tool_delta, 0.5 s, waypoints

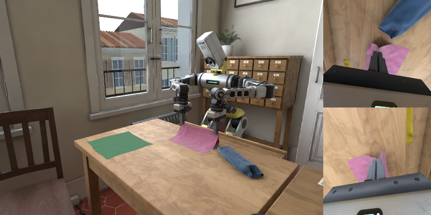R 125 393 1192, 0 100 0, 74 0 68, 2. L 288 392 1019, 0 100 0, -74 0 -68, 2. Base. Camera 1210, 0 24 97, 100 1 0

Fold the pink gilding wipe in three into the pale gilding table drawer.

R499501475500500500502 L500500476500500500498 B500500500
